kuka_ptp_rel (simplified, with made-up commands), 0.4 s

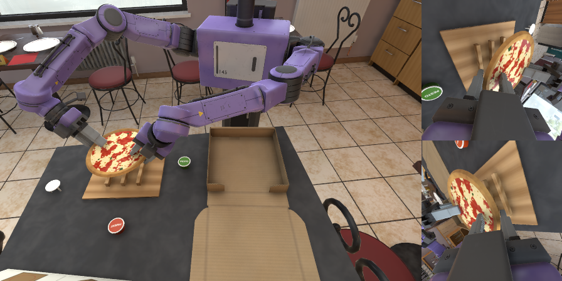R joints 129 39 14 61 31 -96 10, 583 -357 959, 0 64 -77, 1 -77 -64, 37. L joints 96 -9 85 42 -35 -71 64, 586 -202 959, 0 -64 -77, 1 -77 64, 37. Torso joints 673. Base. Camera 931 131 1455, -66 -21 -72, -28 96 -3

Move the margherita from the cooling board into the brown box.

R: PTP_REL {A1 4.26, A2 0.32, A3 -1.73, A4 7.21, A5 -2.46, A6 6.43, A7 -0.84}
R: GRIP(36.2)
L: PTP_REL {A1 0.10, A2 4.78, A3 -0.09, A4 6.20, A5 -0.02, A6 0.68, A7 -0.35}
L: GRIP(36.2)
